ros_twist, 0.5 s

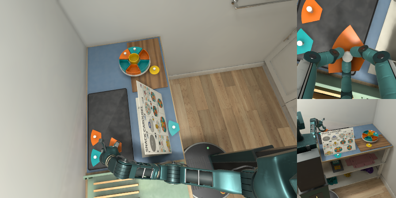R 654 -290 185, 3 -45 -89, -96 24 -15, 15, tips 0 -13 152, 14 8 152, -15 8 152. Base. Camera 425 -155 1117, -2 -37 -93, -97 21 -6

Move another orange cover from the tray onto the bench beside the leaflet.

twist: {linear: {x: -0.137, y: -0.061, z: 0.183}, angular: {x: -0.12, y: 0.03, z: -0.20}}
gripper: {position: 0.001}
thumb: {thumb_x: 0.000, thumb_y: 0.000, thumb_z: 0.000}
index: {index_x: 0.000, index_y: 0.000, index_z: 0.000}
middle: {middle_x: 0.000, middle_y: 0.000, middle_z: 0.000}
cmd_vel: {linear: {x: 0.000, y: 0.000}, angular: {z: 0.000}}
